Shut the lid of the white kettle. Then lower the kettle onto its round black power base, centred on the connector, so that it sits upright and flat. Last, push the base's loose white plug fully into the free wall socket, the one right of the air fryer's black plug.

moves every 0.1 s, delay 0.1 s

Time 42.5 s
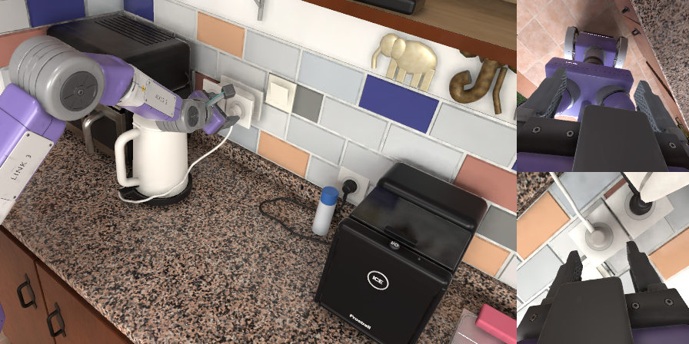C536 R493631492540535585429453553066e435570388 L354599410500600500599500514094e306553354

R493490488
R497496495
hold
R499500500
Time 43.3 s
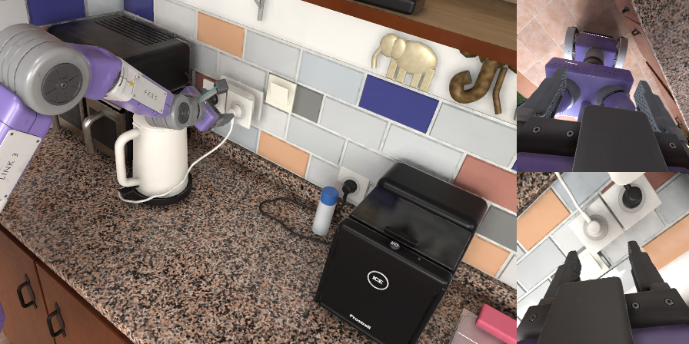C536 R491628488540535585429453553066e434567385 L354599410500600500599500514094e306553354

hold
hold
hold
hold
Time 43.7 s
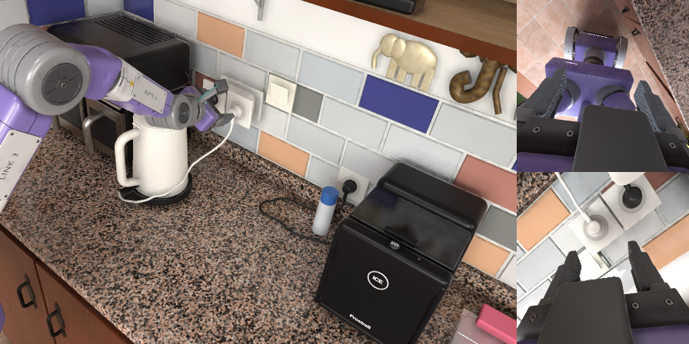C536 R491628488540535585429453553066e434567385 L354599410500600500599500514094e306553354

done
